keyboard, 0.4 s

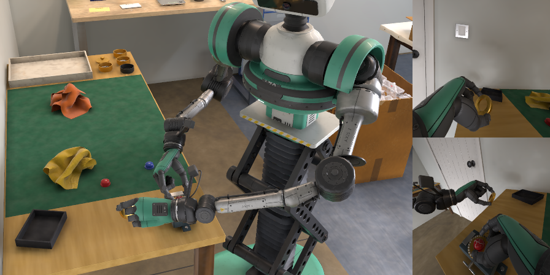R -61 910 1141, 45 70 -56, -77 0 -63, 24, tips 15 20 124, 15 74 125, 6 44 75, -10 40 66, -21 39 59. L -190 876 1029, -66 57 49, 75 46 48, 26, tips 14 -19 124, 14 -75 125, 6 -45 62, -10 -43 56, -22 -42 51. Base. Camera 983, 1 53 85, 100 -2 0

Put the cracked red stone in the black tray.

R> d2 f13 s3 x1 L> x15
